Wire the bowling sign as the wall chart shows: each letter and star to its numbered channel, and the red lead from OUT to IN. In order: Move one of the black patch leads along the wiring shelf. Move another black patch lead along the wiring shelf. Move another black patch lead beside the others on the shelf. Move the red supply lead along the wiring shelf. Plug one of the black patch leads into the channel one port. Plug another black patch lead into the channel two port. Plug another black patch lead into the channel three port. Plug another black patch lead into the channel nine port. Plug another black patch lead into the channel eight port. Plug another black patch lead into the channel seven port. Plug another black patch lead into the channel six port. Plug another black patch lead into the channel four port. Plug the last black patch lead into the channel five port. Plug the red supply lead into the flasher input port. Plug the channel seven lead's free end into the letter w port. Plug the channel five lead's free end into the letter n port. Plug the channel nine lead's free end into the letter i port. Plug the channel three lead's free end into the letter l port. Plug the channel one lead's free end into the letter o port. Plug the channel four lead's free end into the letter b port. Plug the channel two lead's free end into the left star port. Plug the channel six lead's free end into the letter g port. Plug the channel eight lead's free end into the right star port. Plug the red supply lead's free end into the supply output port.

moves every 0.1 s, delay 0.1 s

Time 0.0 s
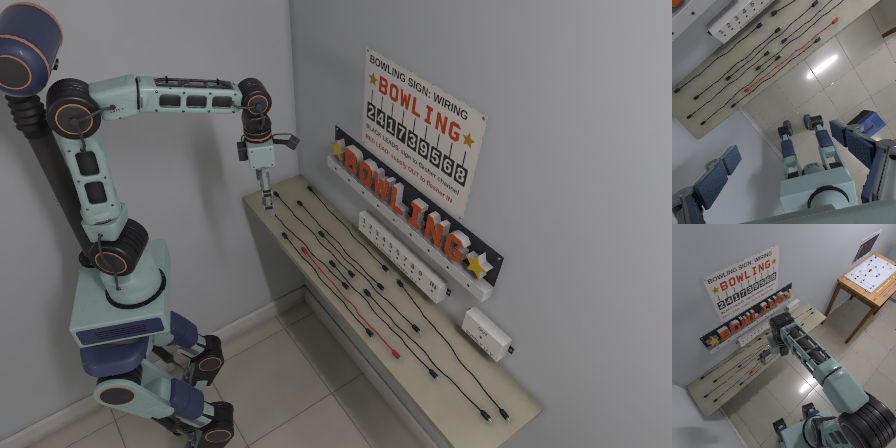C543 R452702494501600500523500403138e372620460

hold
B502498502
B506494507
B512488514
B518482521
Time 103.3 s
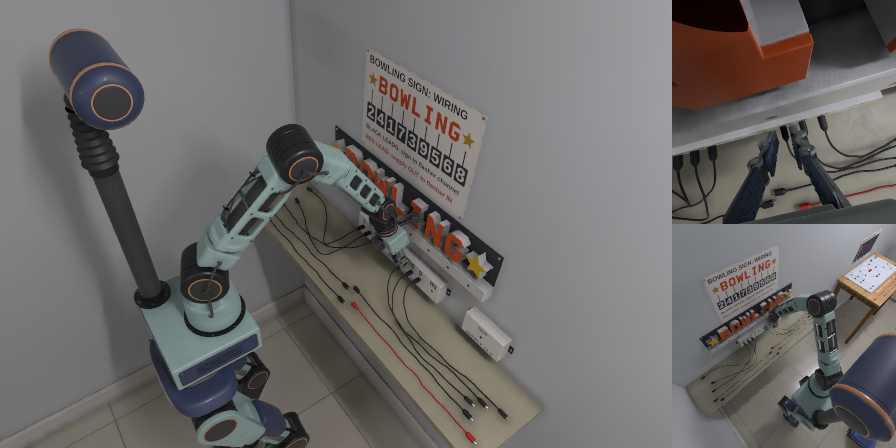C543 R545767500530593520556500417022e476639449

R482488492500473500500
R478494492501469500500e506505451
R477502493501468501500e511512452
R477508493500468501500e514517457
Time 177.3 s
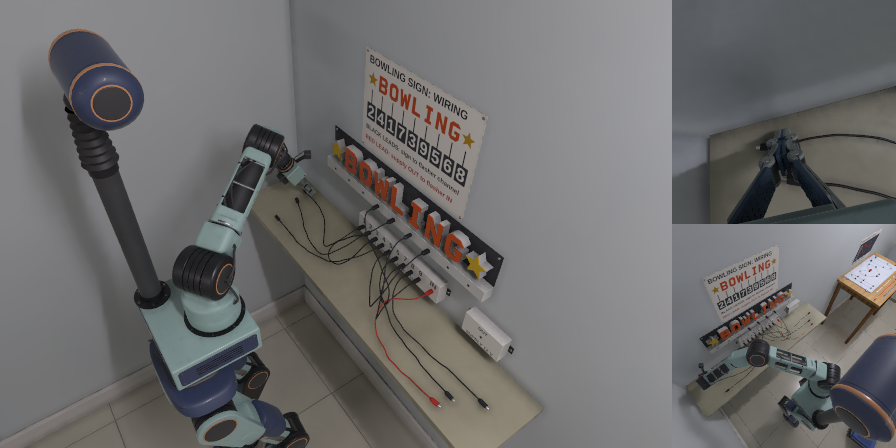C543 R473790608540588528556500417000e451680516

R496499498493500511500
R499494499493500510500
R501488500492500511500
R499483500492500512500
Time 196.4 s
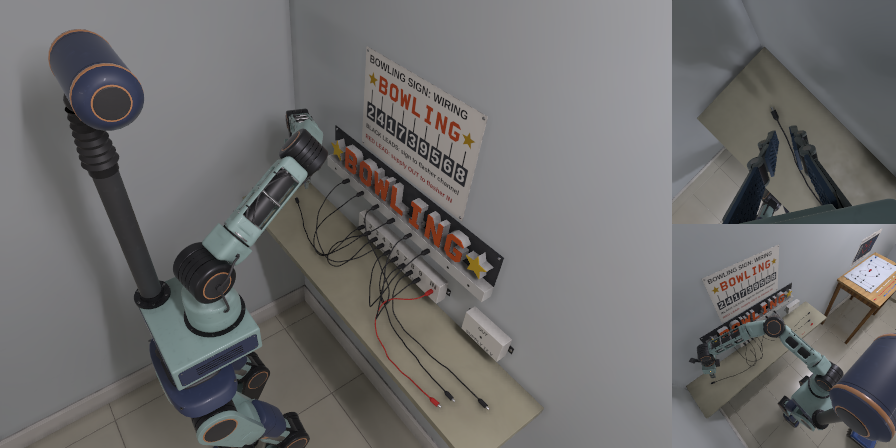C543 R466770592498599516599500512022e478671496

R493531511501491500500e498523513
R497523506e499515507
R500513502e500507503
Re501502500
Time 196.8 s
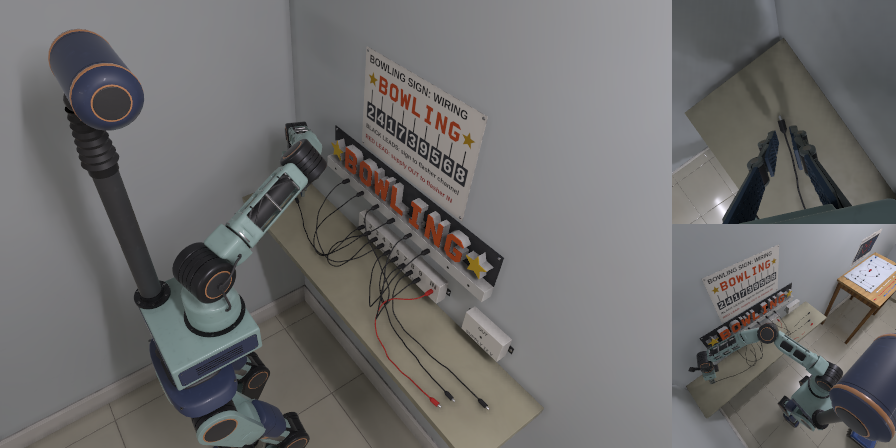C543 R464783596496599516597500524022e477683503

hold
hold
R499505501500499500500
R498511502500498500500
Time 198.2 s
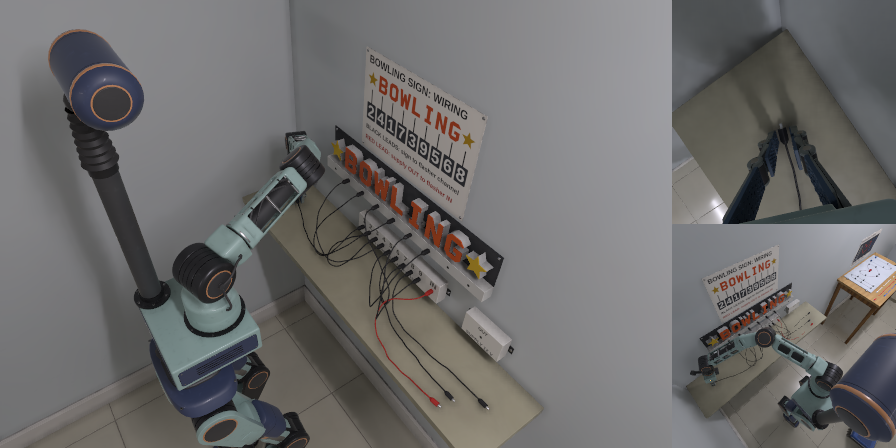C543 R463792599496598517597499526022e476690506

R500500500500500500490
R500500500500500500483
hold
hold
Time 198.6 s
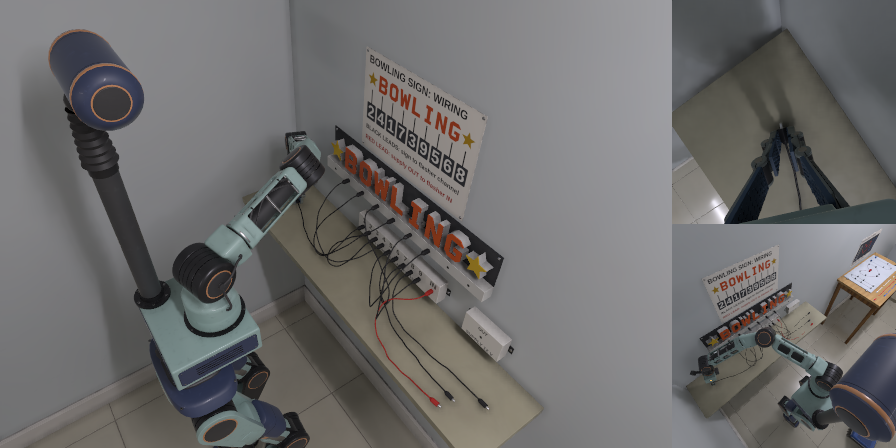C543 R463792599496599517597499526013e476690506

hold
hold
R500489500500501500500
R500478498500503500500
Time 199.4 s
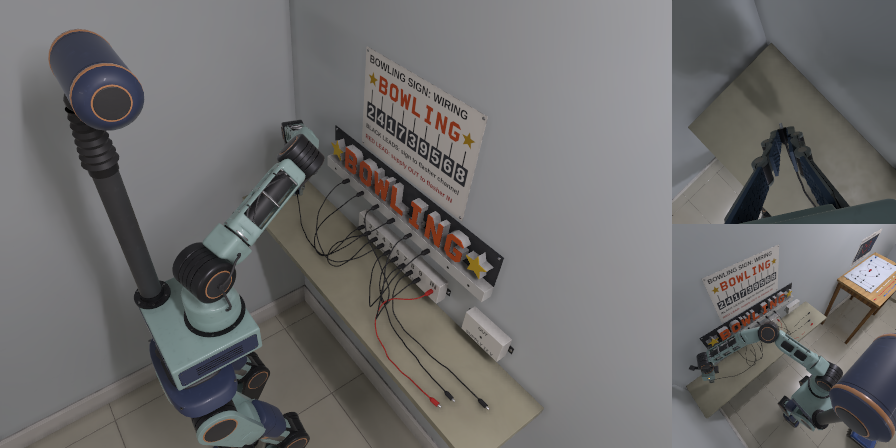C543 R463777595500598518600499504013e475679502

R507454477499529500500
R509452474499531501500
R513452472499531501500
R518454472499530500500
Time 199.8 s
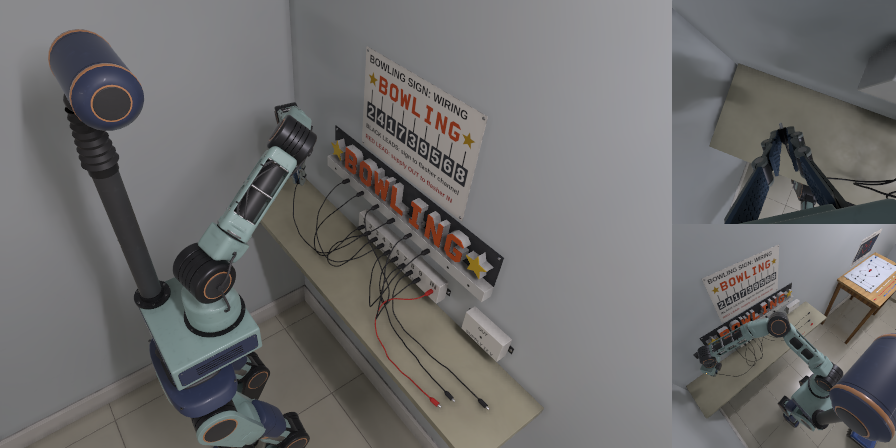C543 R467754583509598517589500455013e470655490

R525459472499530500500
R530465474499529500500e495480479
R534475482499524500500
R534486491499517501500
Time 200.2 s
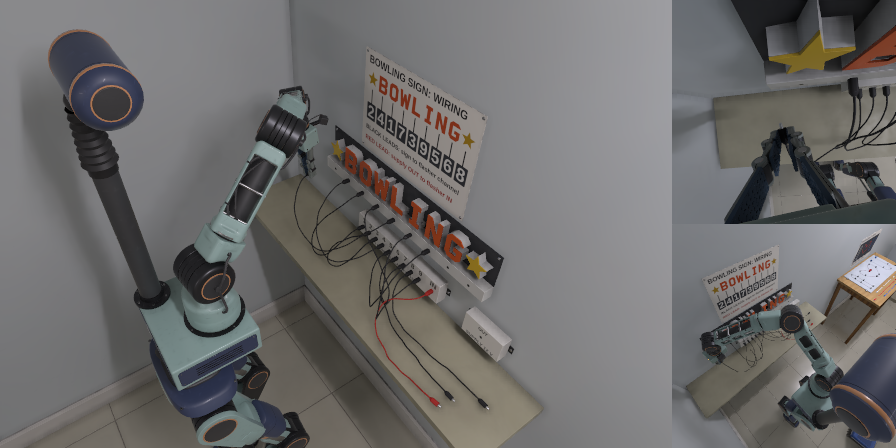C543 R478740573514598513566500425013e467646481

R528497499499509500500
R521503503
R511503504
R504501502
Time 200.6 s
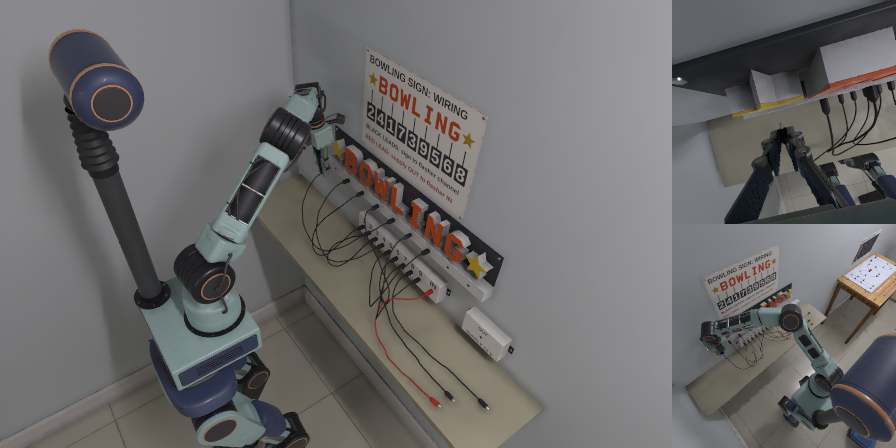C543 R489739573515598510557499418013e469648481

hold
hold
hold
R503500503
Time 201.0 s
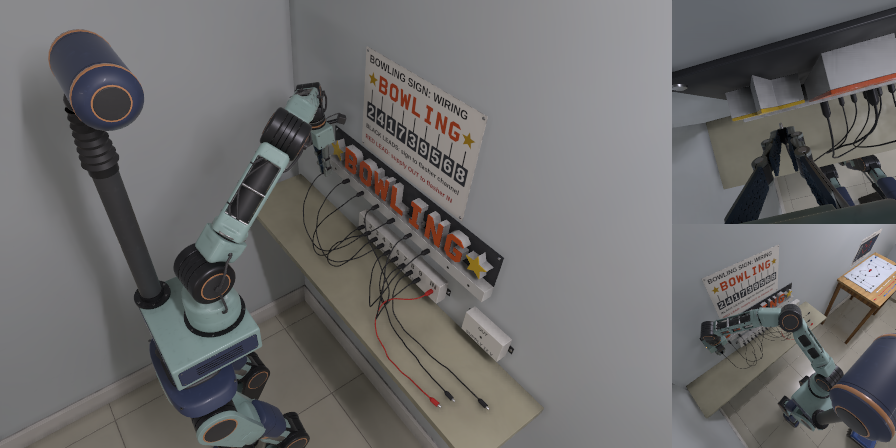C543 R489739573515598510557499418013e470648481

R506501505
R507501506
R507500505
R507500504
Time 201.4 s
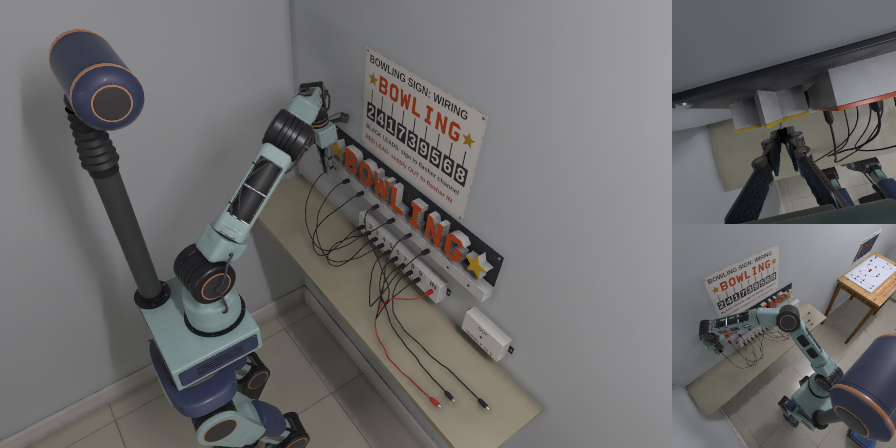C543 R491739575515598510557499418013e470650483

R507500504
R508499507
R509499507
R508500507
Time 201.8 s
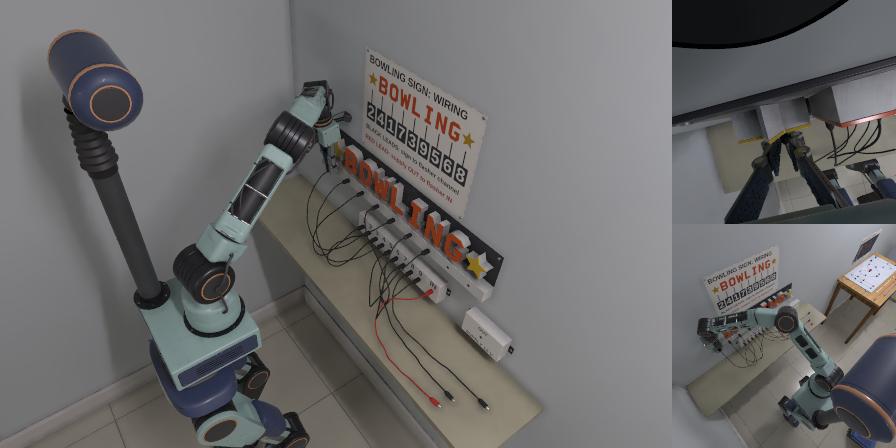C543 R493739576514599509557499418013e471652485

R506500505502500499500
hold
hold
R502500502501500499514
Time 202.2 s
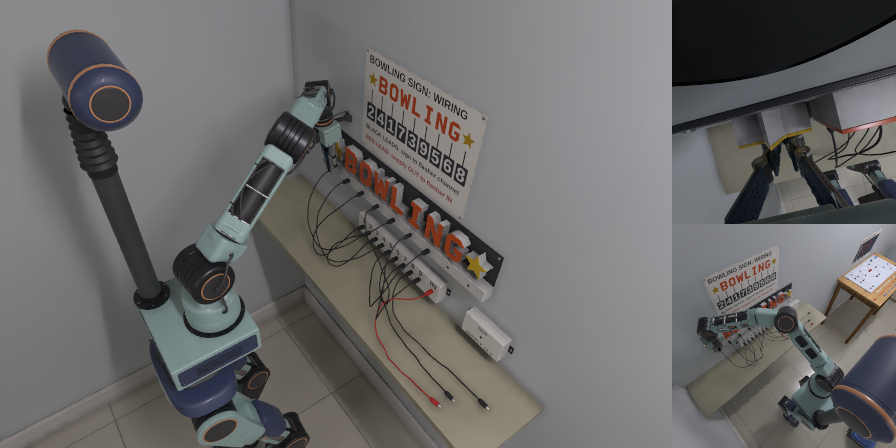C543 R494739576514599509557499418013e472653485

R501500501501500499509
R500499500
R500498500
R497489498
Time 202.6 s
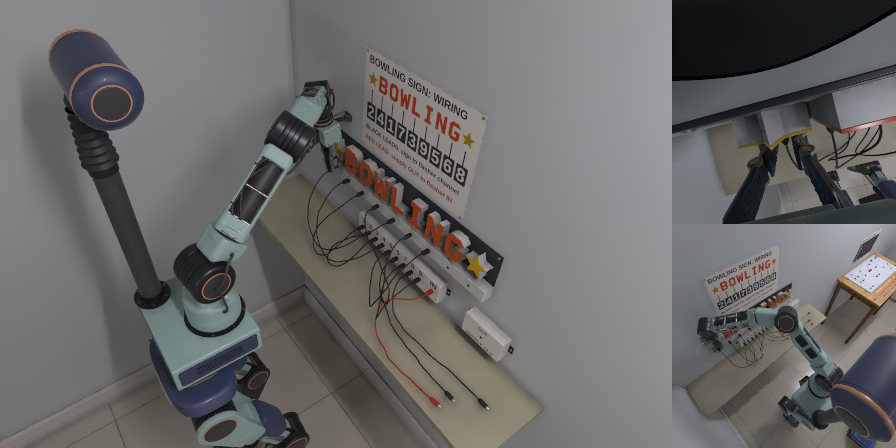C543 R494739576515598510556499417022e471652485

R495479493
R499474478500503500500
R505475461500508500500e495474466
R511479448500512500500
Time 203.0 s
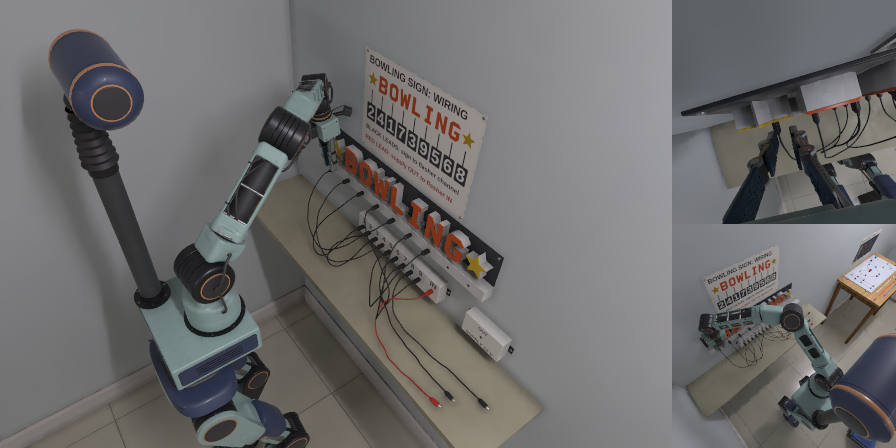C543 R493730570516598510554500416022e469647480

R515483441500515501500
R518489437500517501500
R521493436499517501500
R522497437499517501500
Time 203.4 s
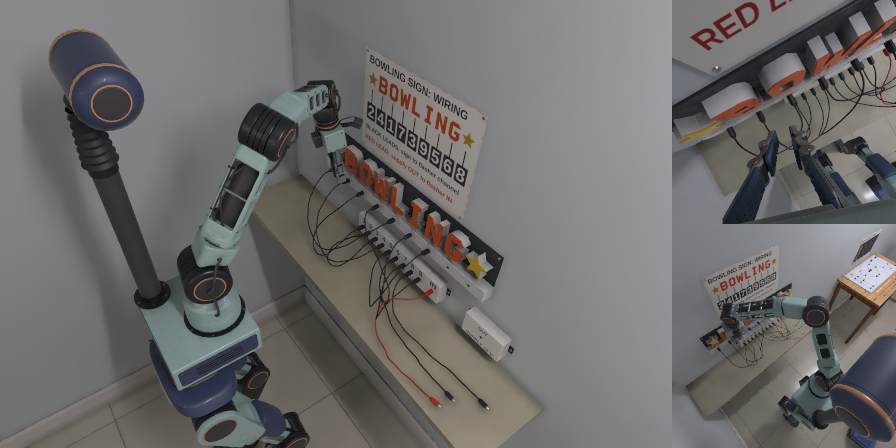C543 R500724544517598507533501406022e463634460

R523501437499517500500e481486471
R524504437499517500500
R525506439499517500500
R526508438499517501500
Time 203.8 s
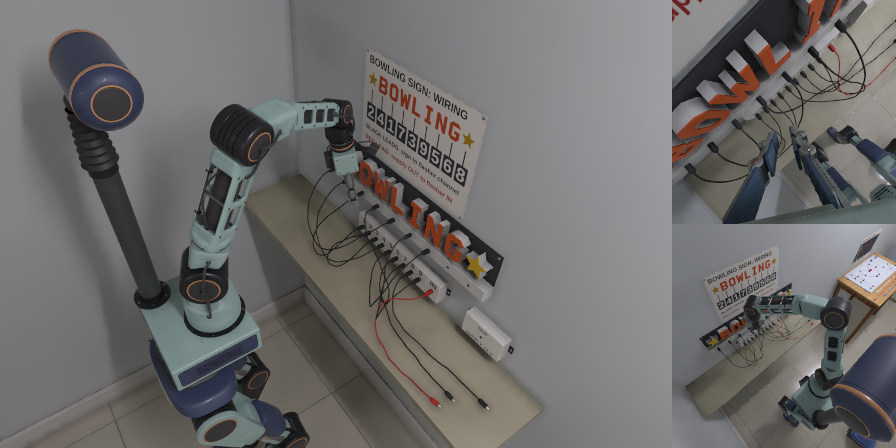C543 R512725513519598502505501400022e451626445

R526510440499517501500
R528513440499517500500
R528516441499517500500
R528518442499517500500
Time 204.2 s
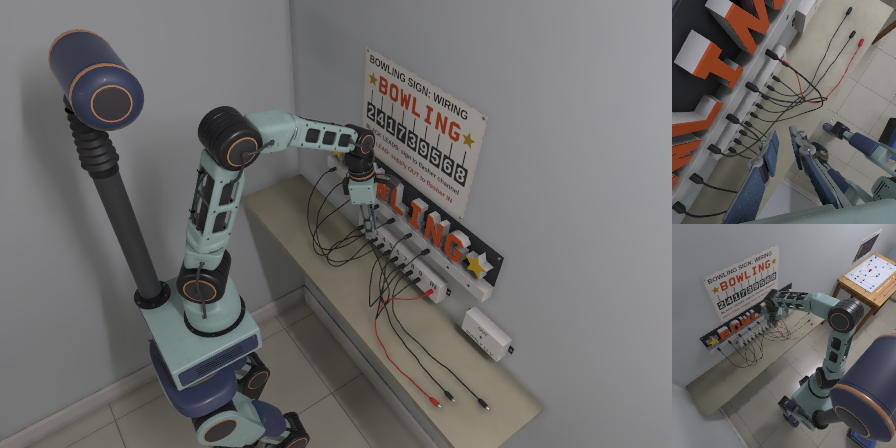C543 R523729490518598498482501402022e449624441

R529520443499517500500
R529522444499516499500e519506486
R530524445500517499500
R529525446500517500500
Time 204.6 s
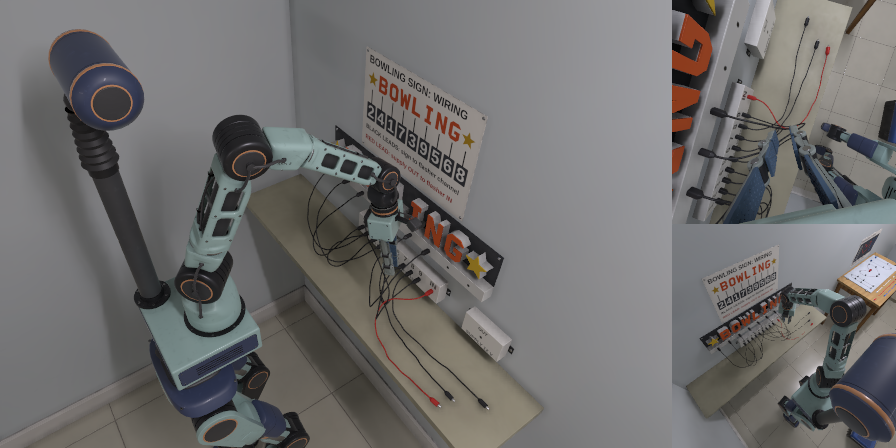C543 R537740462516598493455501411022e458627434

R529527448499517500500
R530529449499517499500
R531531450499517499500
R530533451499517499500e534523485
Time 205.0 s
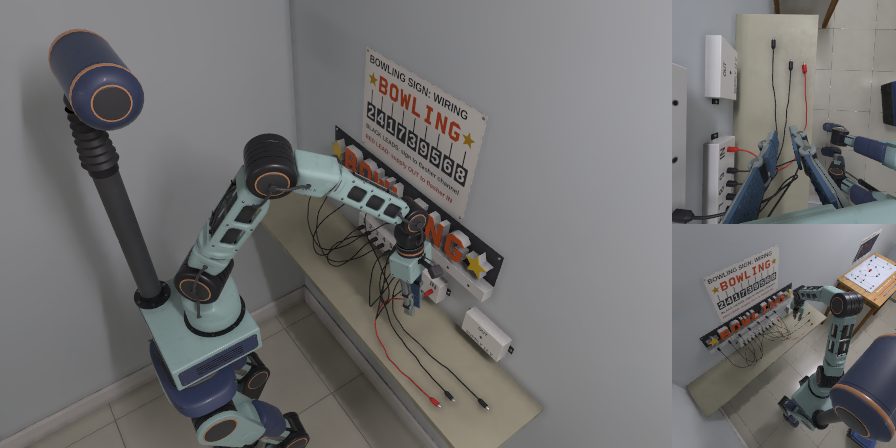C543 R550752439513599489433500425022e471635429

R531536452500517499500
R530539454500515499500
R529540458499511499500
R525537466499506499500
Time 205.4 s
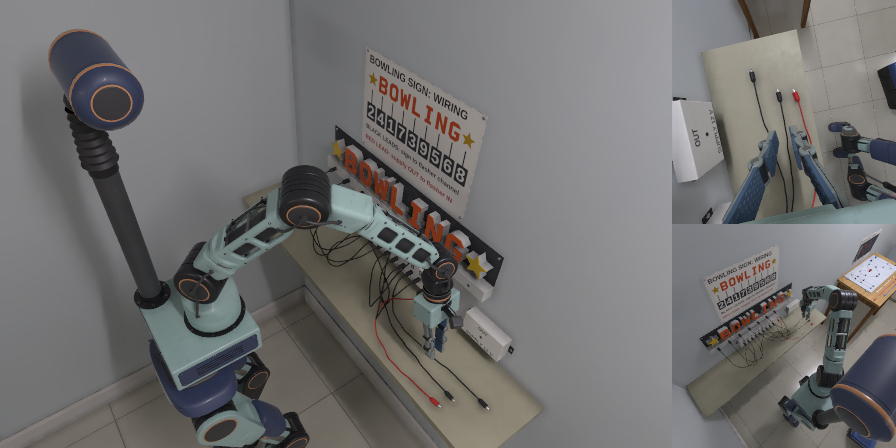C543 R561767421510599486420500441022e483644423

R519533474
R513528484
R508522492
R504511498
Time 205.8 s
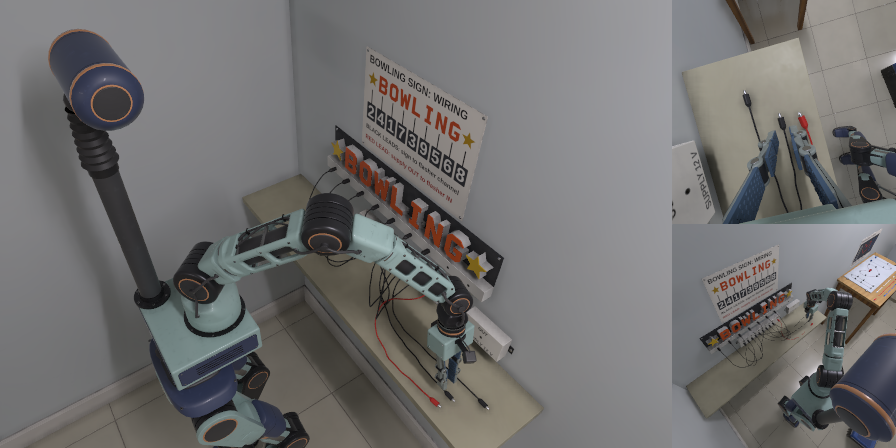C543 R569782410509599486417500443022e494658418

R501503500
R500500501500500499500
hold
hold
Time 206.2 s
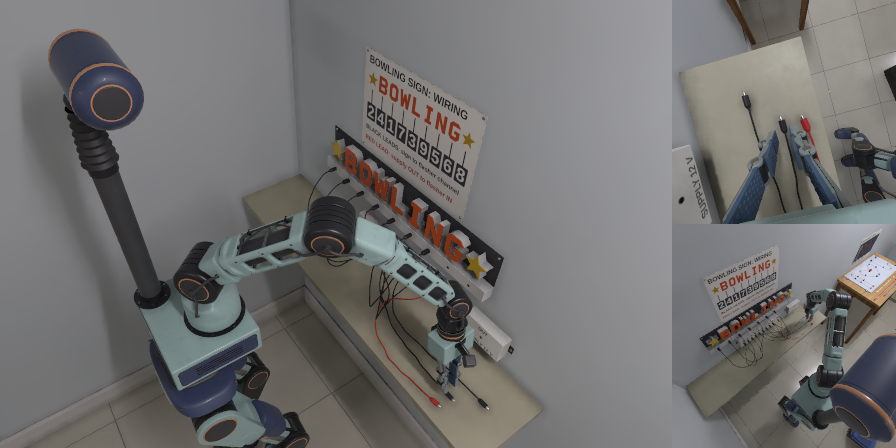C543 R569783410510598485417500443022e494658418

R501505500
R501511499e504507496
R501516498
R502516497
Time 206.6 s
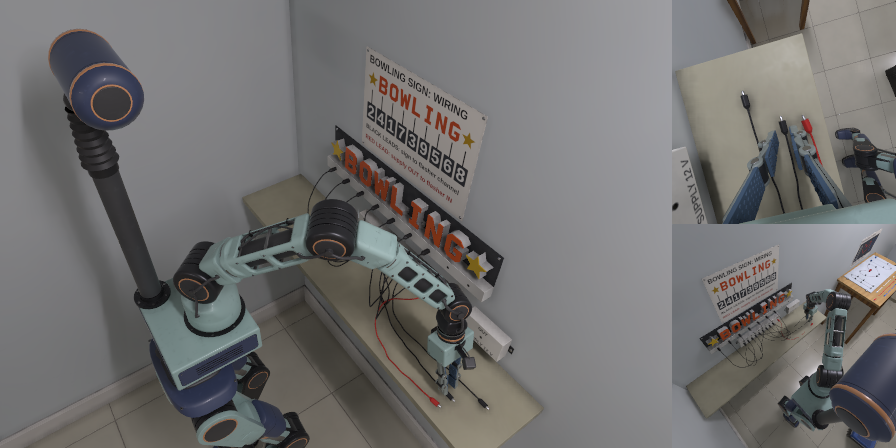C543 R570786410510598485418500443022e495660418

R502514497
R502511497
R501506497
hold
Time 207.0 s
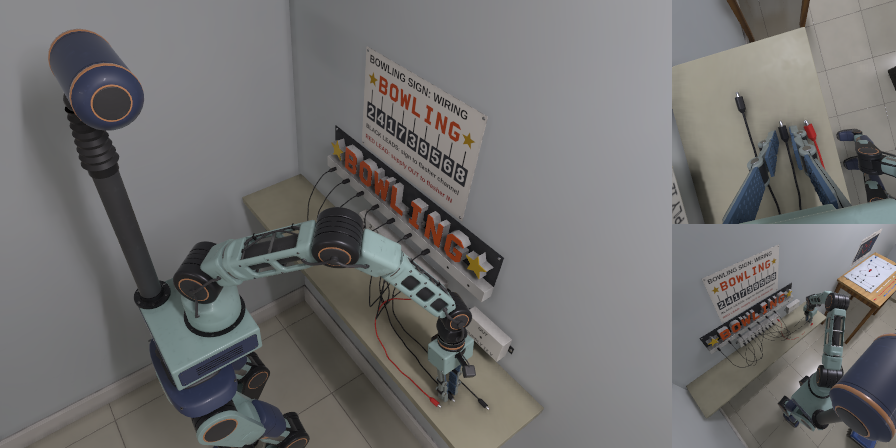C543 R570791409510598486418500443022e498664417

hold
hold
R500500500500500500490
R501500500500500500490
R501500500500500500480
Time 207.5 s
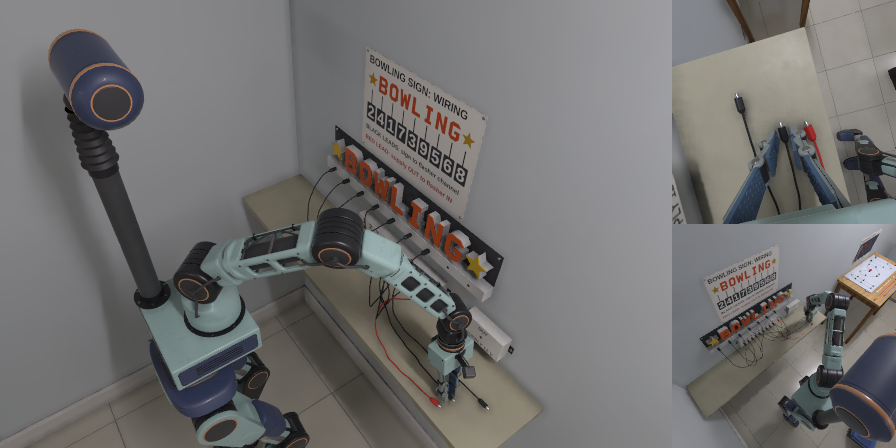C543 R570791409510598486418500443016e498664417

hold
hold
hold
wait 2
R500489500500499500500
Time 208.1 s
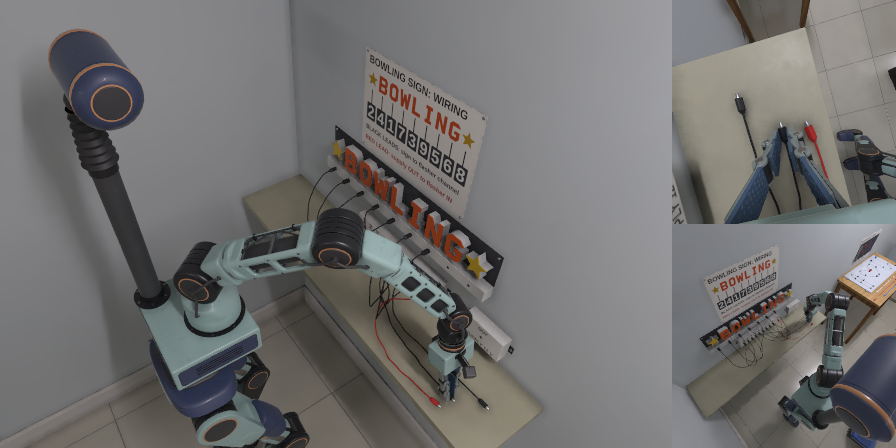C543 R571791409510598485418500443012e498664417

R499477502500496500500
R497468505500488500500
R495464509500479500500
R494461513500472500500
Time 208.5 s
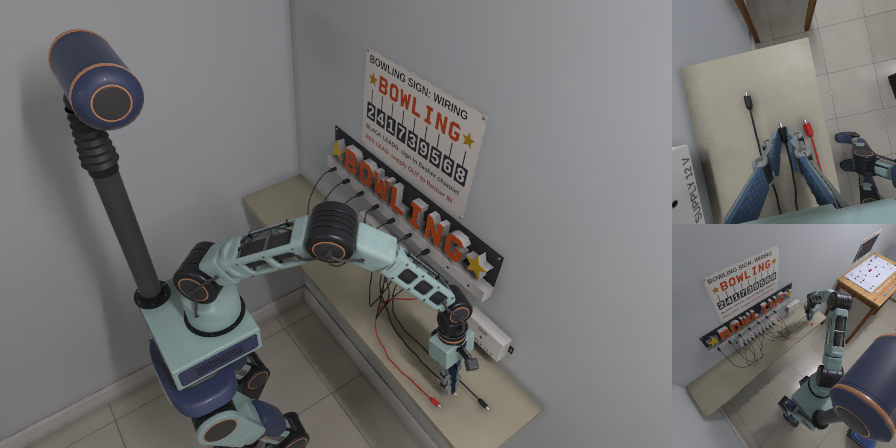C543 R570781410513598487426501433012e492656416

R492458517500468501500e474476487
R490457521500468501500e473477488
R489456526500467501500e473478492
R488457533500467501500
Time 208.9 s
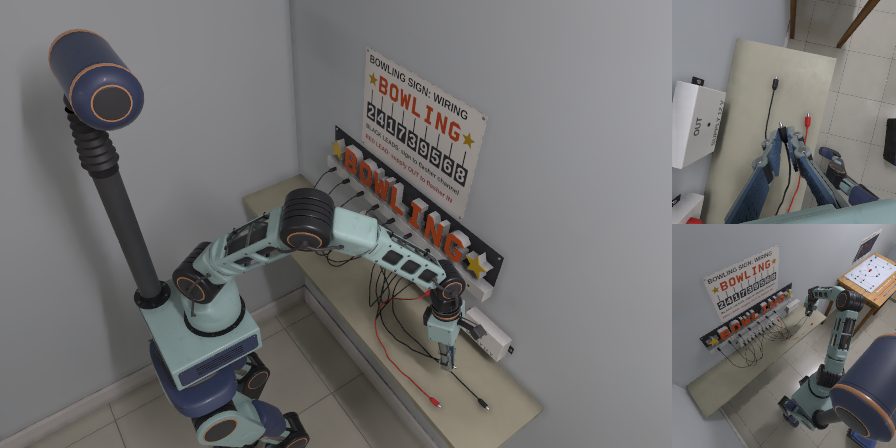C543 R566765417517598492459500409012e483647412

R487459539501468501500
R488462545501467501500
R490467549500467501500
R494474552500467501500
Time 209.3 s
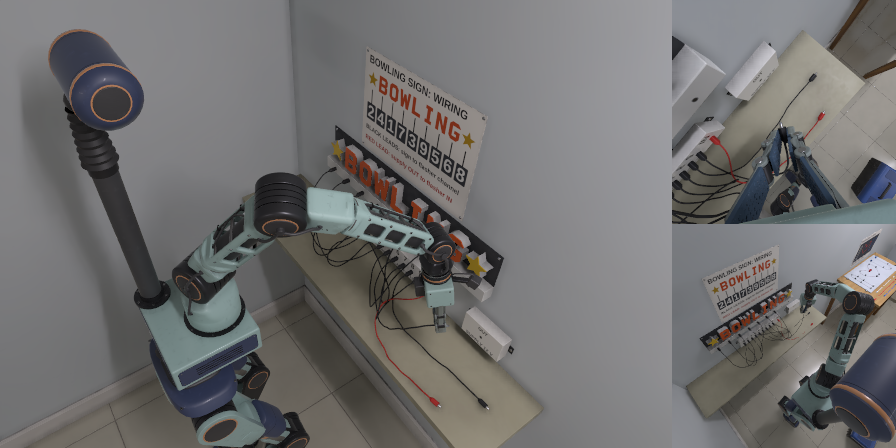C543 R561747433518598501507499400012e472639412

R498481552501469501500e506504501
R503489548501476500500e514509502
R508495541501483500500
R511501531501491500500
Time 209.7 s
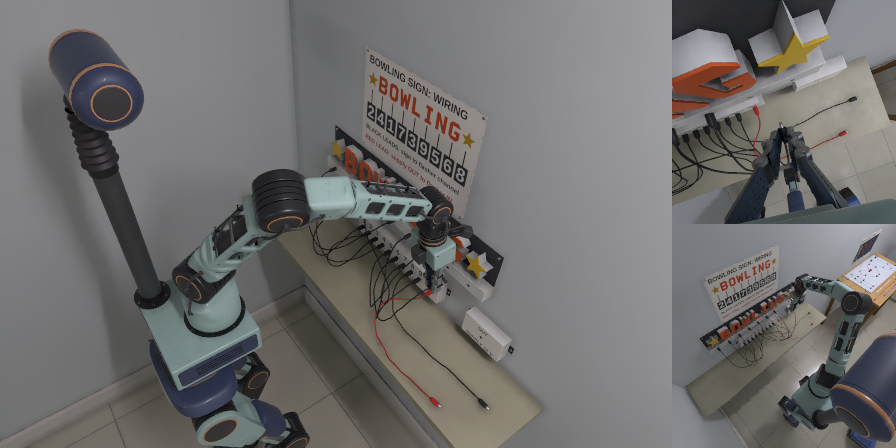C543 R559738455516598508550499413012e474639414

R512504520
R508503510
hold
hold
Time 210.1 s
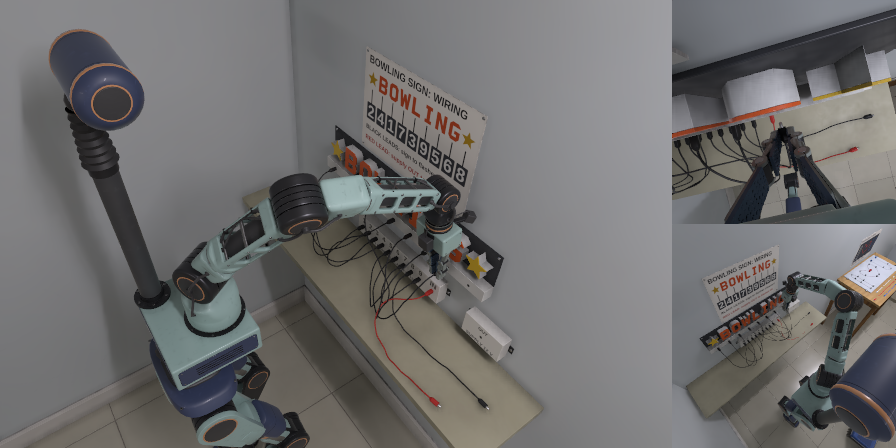C543 R564739465514598510557500418012e480644417

hold
R503501502
R506502504
R507502505
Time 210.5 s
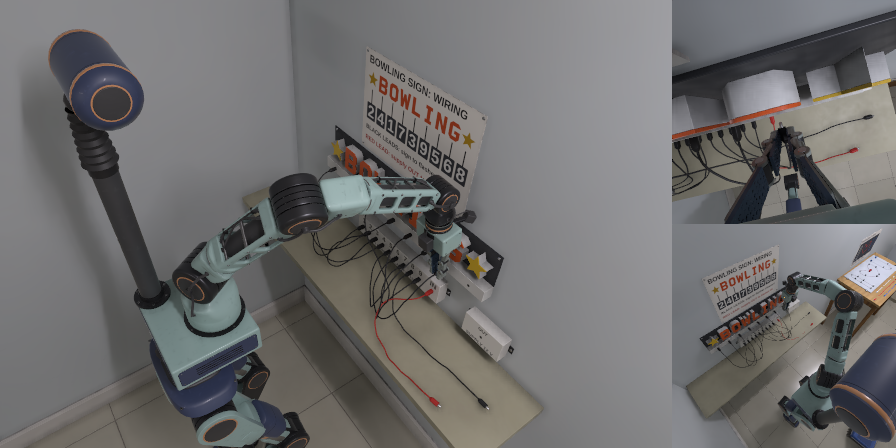C543 R564739465515598510557500418012e481644417

R507501504
R507499504
R507500505
R508500506
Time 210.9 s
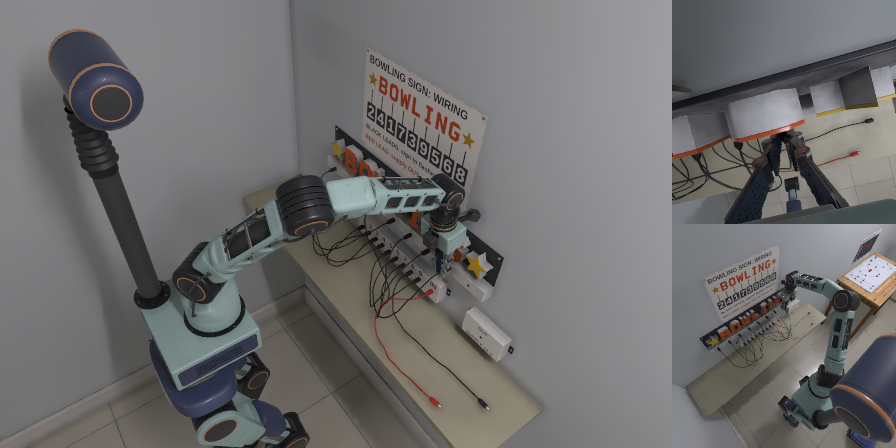C543 R567739467515598510557500418012e483646419

R510500507500500499500
hold
hold
R506501504
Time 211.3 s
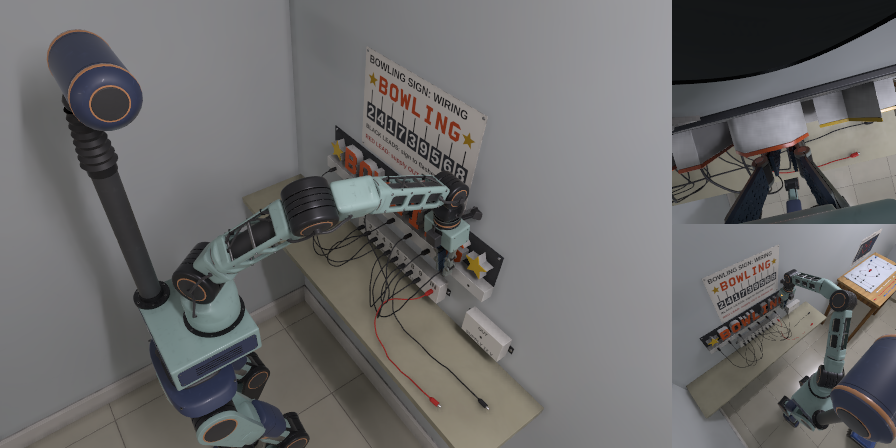C543 R568739468513599509557500418012e485647421

hold
hold
R503500502501500498514
R501499501501500498510
hold
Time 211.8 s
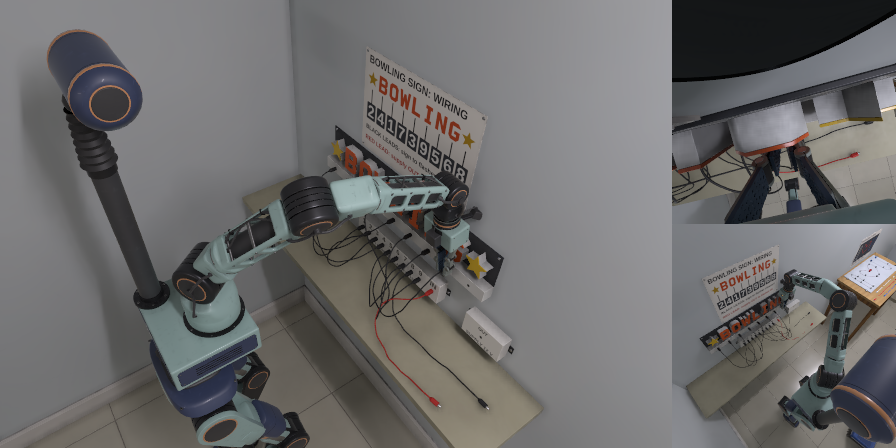C543 R569739468514599509557499418014e485647420

R500498499
R497489497
R495480493500501500500
R496477479500510500500
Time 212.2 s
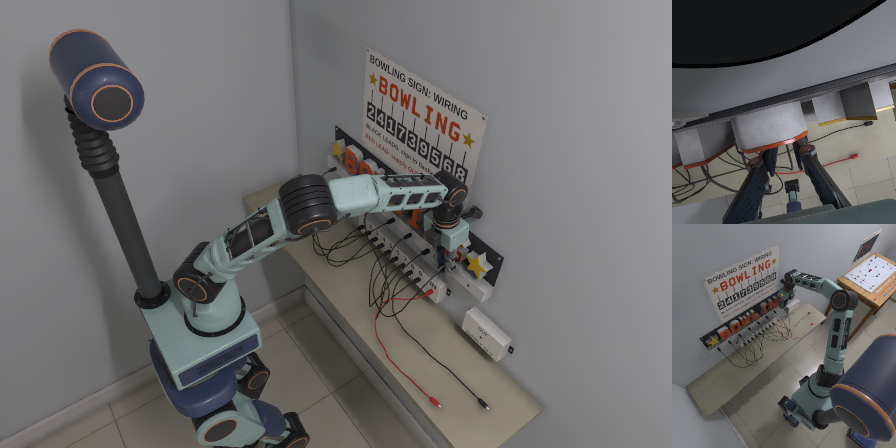C543 R568737468515598509557499418022e483645420

R501482464500520500500
R508498453500528501500e492496491
R514516449500532501500
R518529449500534500500
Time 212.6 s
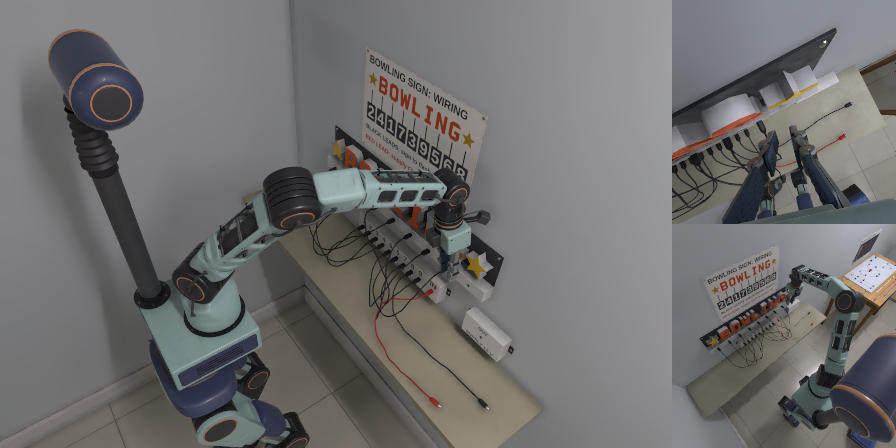C543 R568730454517598505533499406022e478641418

R519534453500534500500
R519538457500534500500
R519541460500534499500
R518542462499534499500e523525499
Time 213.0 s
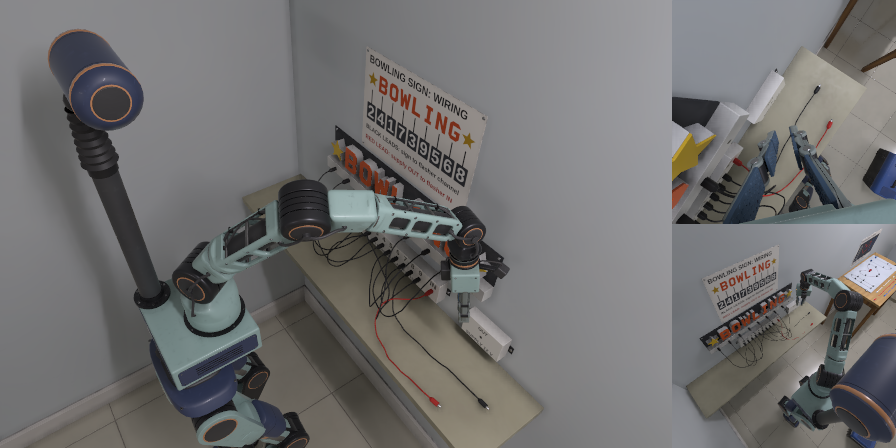C543 R577744433517599497481500402022e484647416

R518542464499534500500
R518544466499534500500
R517545468499532499500
R515542474499525499500
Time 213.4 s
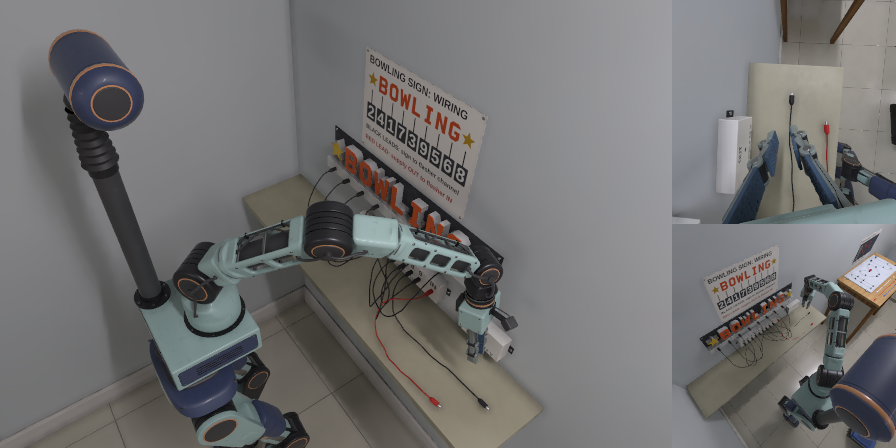C543 R585763416513599489435500424022e495660416

R512537479500517499500
R508530486500509499500
R504523492
R502513497
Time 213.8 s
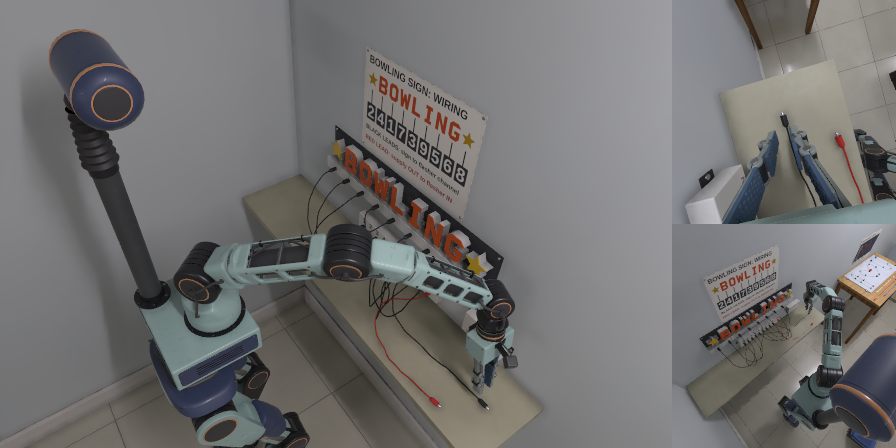C543 R590780406509599486416500446022e504676416

hold
hold
hold
hold
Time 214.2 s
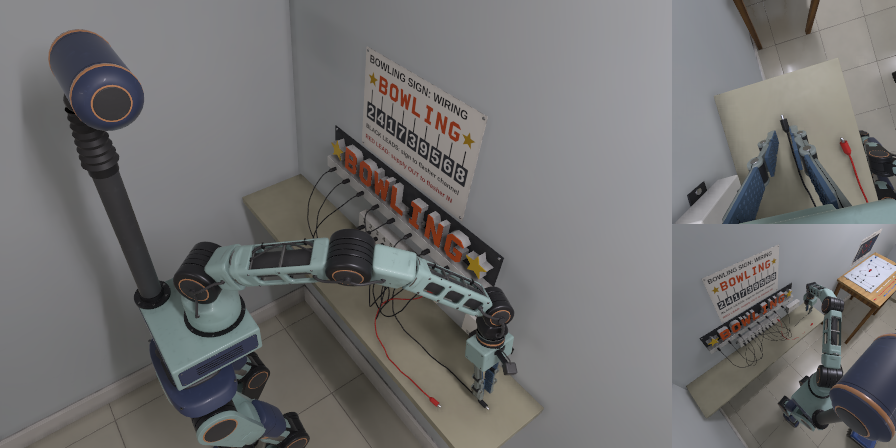C543 R590782406510598485416500445022e504677416

R499506498500498500500
R499512496500496500500
R500516496500497500500
R502516498
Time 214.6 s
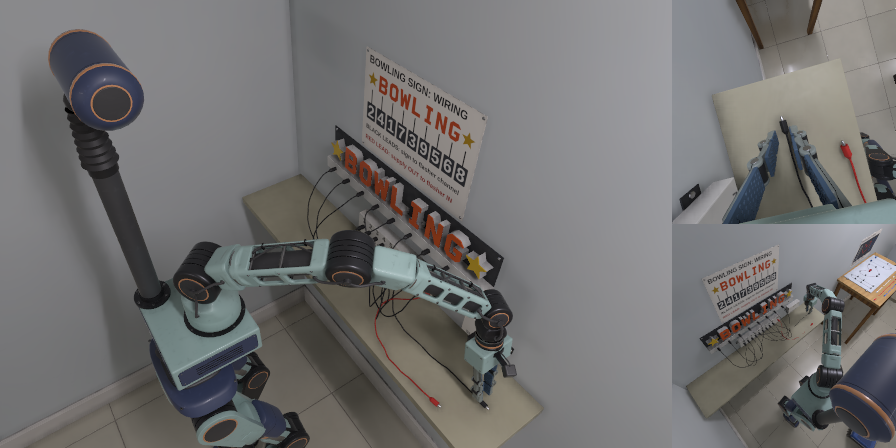C543 R590785405510598486418500443022e504678415

R502514497
R502511496
hold
R500502499
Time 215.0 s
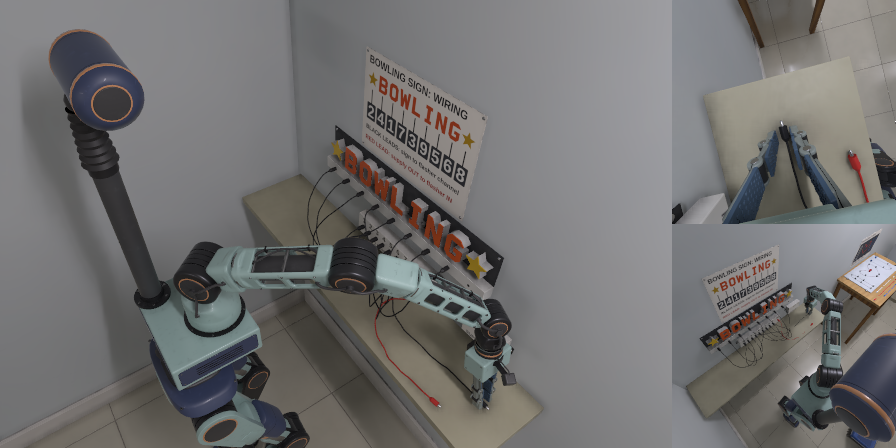C543 R591791404510598486418500442022e506682415

hold
hold
R500500500500500500490
R500500500500500500490
R500500500500500500478
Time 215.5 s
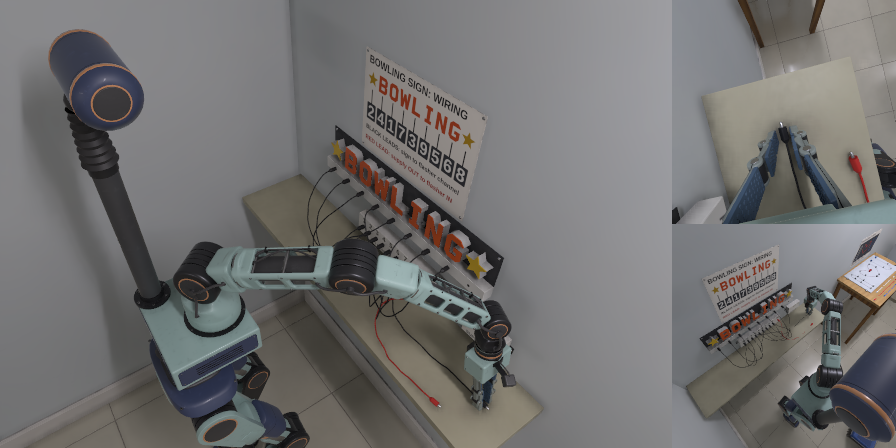C543 R591791404510598486418500442020e506682415

hold
hold
hold
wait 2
R500489500500499500500
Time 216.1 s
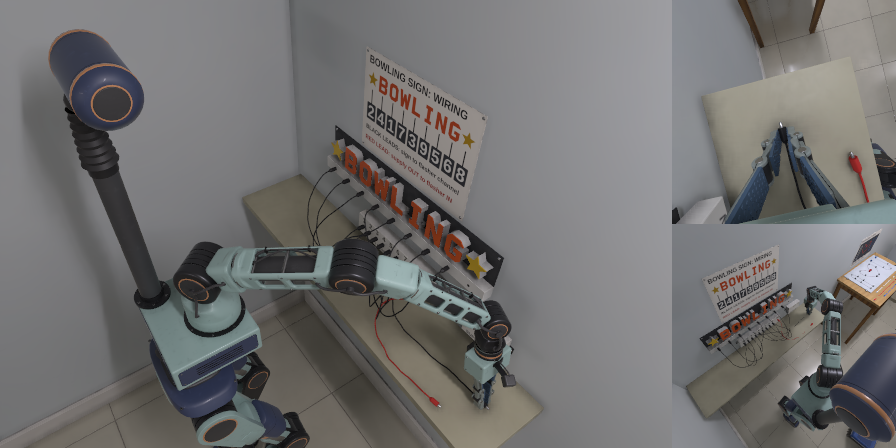C543 R591791404510598486418500442012e506682415

R499477501500496500500e493485495
R496468503500488500500
R493466505500479500500
R490462508500472500500
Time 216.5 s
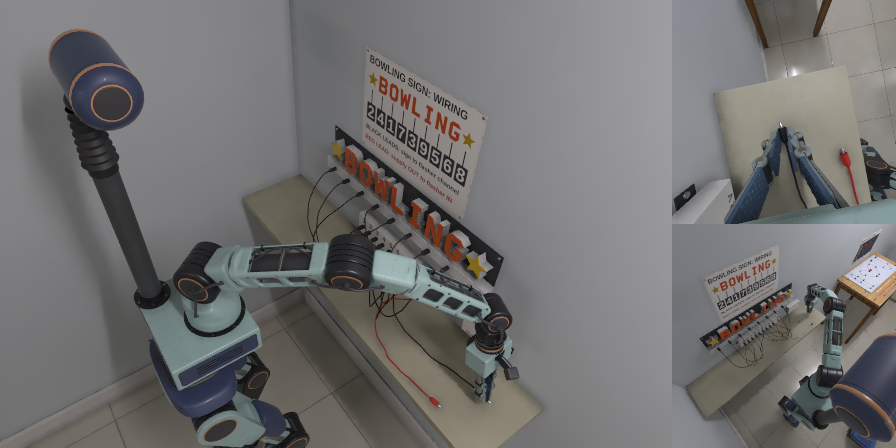C543 R590783404512598487424501435012e503676413

R488459512500469500500
R486457515500468501500
R483458518500468501500
R481457523500467501500e474473488
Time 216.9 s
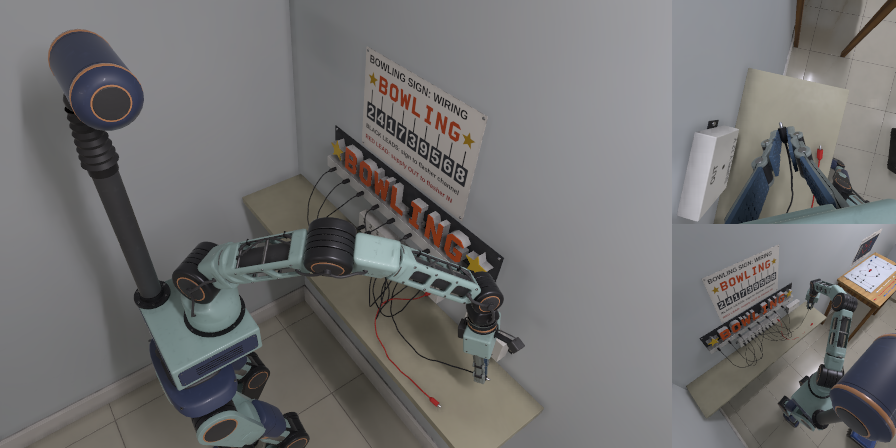C543 R585766409517598492459500409012e493661409

R479458528501468501500
R479462534501468501500
R481466539500468501500
R484473543500468501500
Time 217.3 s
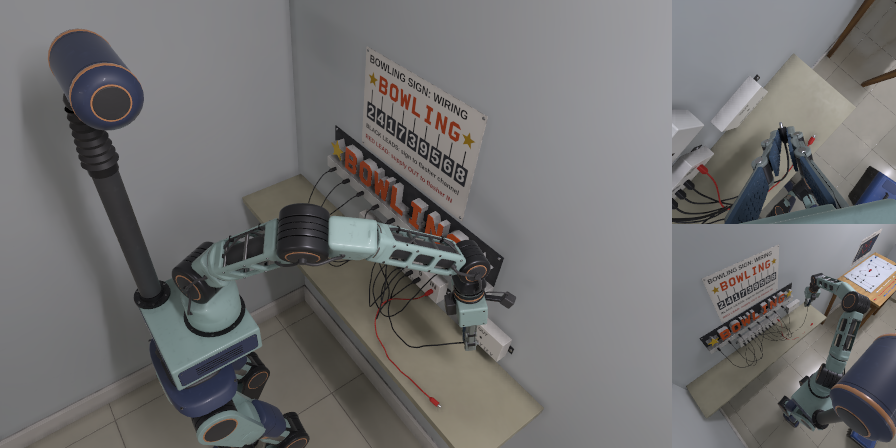C543 R575746423519598502514499401013e480647406

R489479546500469501500
R496487544500476501500
R502493540501483501500
R507500531501491501500e515512506
